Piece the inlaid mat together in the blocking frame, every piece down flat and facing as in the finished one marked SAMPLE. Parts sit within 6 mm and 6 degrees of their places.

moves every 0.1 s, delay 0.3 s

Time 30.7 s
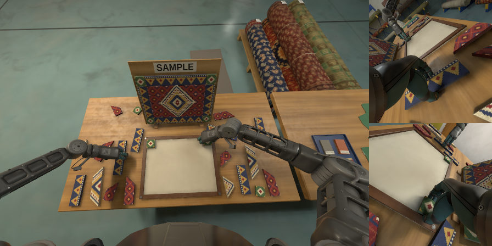C568 R533687290512599502401512494048t515514624i524577625m506577626r490543556e621607244 L402690267500600500400500498048t515485624i524423625m506423625r490460566e357578213 E500569

R505484501r500499505 Lt501485498i499505499m500505498r500500497
R509483502r500498506 L500499500i499507499m500506498r500500497
R517486505r500499506 L501490500t501485498i500508499m500508499r500500497
R524490506500500501500r500499505 L502479500r500500497
R531496508500501502500 L506476498r500500497
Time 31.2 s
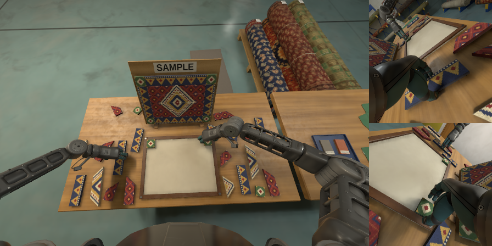C568 R535681290512599502401512494056t515511624i524582625m506582625r490541561e623604243 L402690267500600500400500498045t515483624i524423625m506423625r490460563e357577213 E500569

R535499509 L514480494r500499497
R536500509499501501500r500500501 L529486489500500499500
R536500509 L542490485m499507498r500499497
R535500508500500501500 L553495482500500498500
R535500508500500502500 L559499482
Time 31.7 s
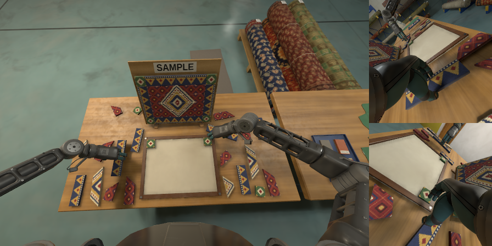C568 R551678294510599502401510496056t515511624i524582625m506582625r490540566e629598237 L409680265500600500400500498045t515484624i524424625m507424626r490459559e356572209 E500569

R536500509 L562500483500500498500r500499499
R536500509499501501500e506491495 L563499485500500498500
R535500509499501501500 L563500487500500498500e507526525
R535500509500501501500 L563500490500499498500e511529531
R535500509500500501500 L563499493500499498500
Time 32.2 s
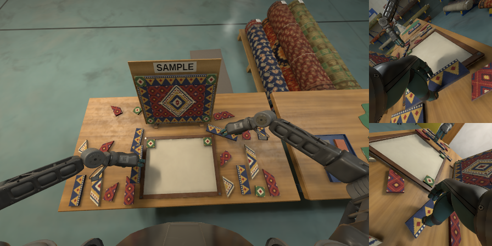C569 R571678299507600501400507496056t515511624i524582625m506582625r490540566e633593233 L443678255503600500400503498045t515484624i524424625m506424625r490458556e357579214 E500569

R535501509500500502500 L563500493
R535500509 L564500495500500498500
R536500509500501501500 L564500498
R536500509499501501500 L564500501501499498500
R535500508499501501500 L564499503501499498500
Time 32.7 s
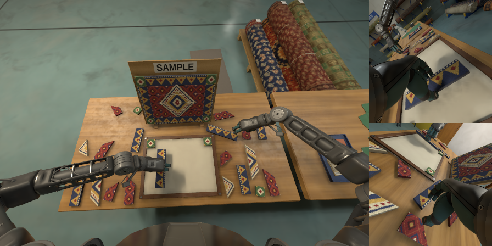C569 R588678304504600501400504497056t515511624i524582625m506582625r490540566e635592231 L473679252506600500400506498045t515484624i524424625m506424625r490458556e367599231 E500569

R534500508500501501500 L563499505500499498500
R535500509500500501500 L563500507500500498500e552534526
R535502509500500501500 L563501510500500498500e555528525
R534503509500501501500 L561501511500500498500e555523521
R530505507500501501500 L553503510e549517515
